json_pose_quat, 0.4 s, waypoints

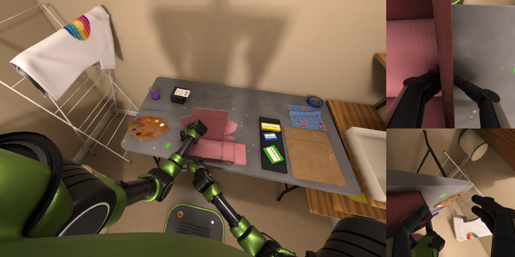R 391 143 840, 33 80 -50, -71 56 43, 81, tips 0 -51 146, 12 47 147, -12 47 146. L 547 143 779, 5 -2 -100, 7 100 -1, 3, tips 0 11 142, 12 -11 144, -12 -8 144. Base. Camera 102 15 1650, 54 12 -83, 21 -98 0
{"right": {"position": [0.391, 0.143, 0.840], "rotation": [0.328, -0.282, 0.819, 0.376], "gripper": 0.081, "thumb": [0.000, -0.051, 0.146], "index": [0.012, 0.047, 0.147], "middle": [-0.012, 0.047, 0.146]}, "left": {"position": [0.547, 0.143, 0.779], "rotation": [0.026, 0.032, 0.999, -0.008], "gripper": 0.003, "thumb": [0.000, 0.011, 0.142], "index": [0.012, -0.011, 0.144], "middle": [-0.012, -0.008, 0.144]}, "base": [0.000, 0.000, 0.000]}

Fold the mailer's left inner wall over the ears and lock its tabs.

{"right": {"position": [0.391, 0.144, 0.840], "rotation": [0.329, -0.281, 0.819, 0.376], "gripper": 0.080, "thumb": [0.000, -0.049, 0.146], "index": [0.012, 0.047, 0.146]}, "left": {"position": [0.546, 0.143, 0.780], "rotation": [0.027, 0.032, 0.999, -0.027], "gripper": 0.000, "thumb": [0.000, -0.012, 0.130], "index": [0.012, 0.007, 0.136], "middle": [-0.012, 0.011, 0.134]}}
